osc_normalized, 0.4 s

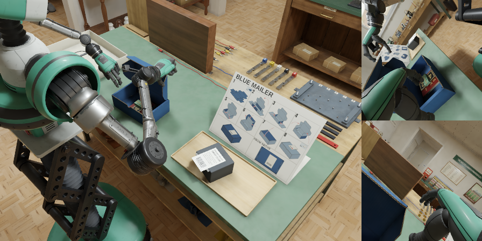R 488 -138 1071, 49 8 -87, 85 17 50, 74, tips 15 2 124, 24 91 126, 7 91 125, -10 41 65, -22 39 59. L 392 141 957, 22 -12 -97, 7 99 -10, 74, tips 15 -2 125, 24 -91 125, 6 -91 125, -10 -40 65, -22 -40 58. Base. Camera -266 -876 1847, 53 47 -71, 66 -75 0

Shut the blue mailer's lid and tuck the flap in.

[0.012, -0.155, -0.051, 0.027, 0.193, 0.551, -0.55, 0.000, 0.000, 0.000, 0.000, 0.000, 0.000, 0.000, 0.000, 0.000, 0.000, -0.007, 0.003, 0.000, 0.000, 0.000, 0.124, 0.197, 0.277, -0.434, 0.140, 0.091, -0.55, 0.000, 0.000, 0.000, 0.000, 0.000, 0.000, 0.000, 0.000, 0.000, 0.000, -0.006, 0.003, 0.002, 0.003, 0.006, 0.000, 0.000, 0.000]
